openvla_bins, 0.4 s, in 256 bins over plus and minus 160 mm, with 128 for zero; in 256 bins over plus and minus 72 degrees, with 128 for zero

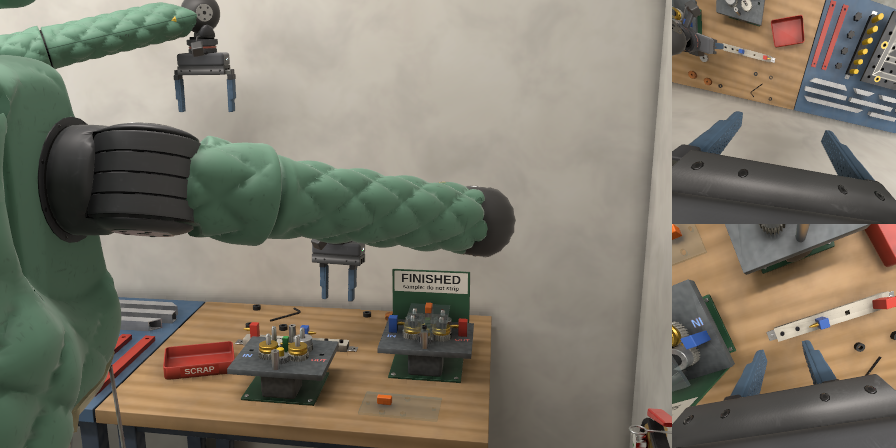R 5 157 1695, -1 99 16, -96 -6 29, 50. L -299 -271 1747, 2 97 26, -98 -3 19, 110. Base. Camera 718, -3 -97 -26

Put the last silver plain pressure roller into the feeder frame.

190 139 161 124 133 130 117 128 128 129 128 128 128 255 128 128 128
